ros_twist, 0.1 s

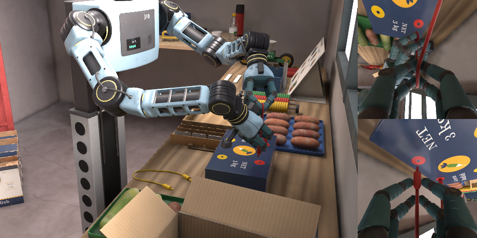R 644 -125 180, 29 65 -71, -92 40 -1, 12, tips 19 -14 131, 19 14 132, -19 7 131, -19 -7 131. L 626 -106 267, 37 -60 -71, 85 52 1, 0, tips 19 4 130, 19 -5 131, -19 -5 130, -19 5 130. Base. Camera 973 -1091 635, -50 79 -37, 85 53 0

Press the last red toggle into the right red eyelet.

right_twist: {linear: {x: 0.000, y: 0.000, z: 0.000}, angular: {x: 0.00, y: 0.00, z: 0.00}}
right_gripper: {position: 0.000}
right_thumb: {thumb_x: 0.000, thumb_y: 0.082, thumb_z: -0.041}
right_index: {index_x: 0.000, index_y: -0.111, index_z: -0.081}
right_middle: {middle_x: 0.000, middle_y: -0.116, middle_z: -0.078}
right_ring: {ring_x: 0.000, ring_y: 0.116, ring_z: -0.078}
left_twist: {linear: {x: 0.000, y: 0.000, z: 0.000}, angular: {x: 0.00, y: 0.00, z: 0.00}}
left_gripper: {position: 0.000}
left_thumb: {thumb_x: 0.000, thumb_y: 0.000, thumb_z: 0.000}
left_index: {index_x: 0.000, index_y: 0.000, index_z: 0.000}
left_middle: {middle_x: 0.000, middle_y: 0.000, middle_z: 0.000}
left_ring: {ring_x: 0.000, ring_y: 0.000, ring_z: 0.000}
cmd_vel: {linear: {x: 0.000, y: 0.000}, angular: {z: 0.00}}
